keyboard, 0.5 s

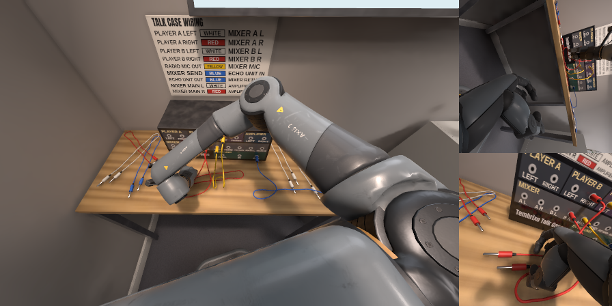R -197 607 314, -25 97 8, 28 -1 96, 13, tips 18 26 108, 26 66 109, 6 44 75, -13 40 66. L -150 703 -83, 86 -19 47, 33 -49 -81, 12, tips 17 -26 108, 26 -66 109, 6 -44 75, -13 -40 66. Base. Head -16 52. Camera 1439, 0 79 61, 100 0 0

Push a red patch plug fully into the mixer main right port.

R> a1 f6
